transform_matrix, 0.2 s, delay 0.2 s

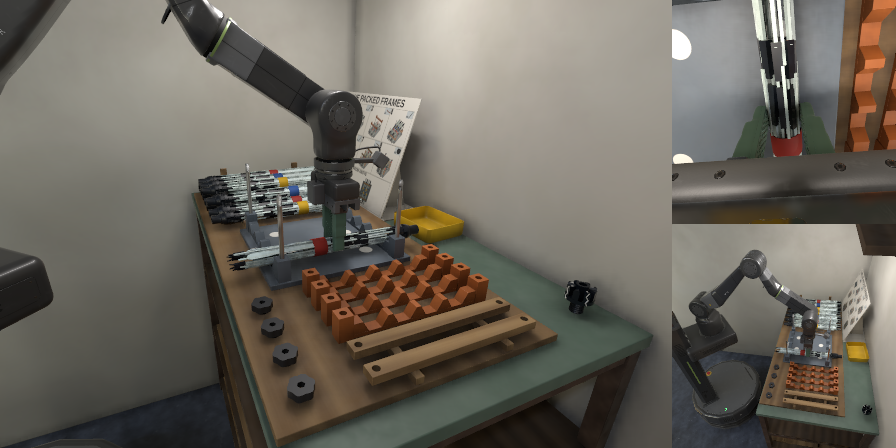R 441 -498 57, 0 0 -100, -70 -72 0, 31. Base. Camera -151 -734 343, 87 34 -37, 37 -93 1
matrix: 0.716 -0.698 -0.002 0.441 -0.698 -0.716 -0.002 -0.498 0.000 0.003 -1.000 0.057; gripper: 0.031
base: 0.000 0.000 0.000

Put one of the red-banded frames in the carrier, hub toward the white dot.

matrix: 0.717 -0.697 -0.002 0.441 -0.697 -0.717 -0.001 -0.498 -0.001 0.002 -1.000 0.054; gripper: 0.046
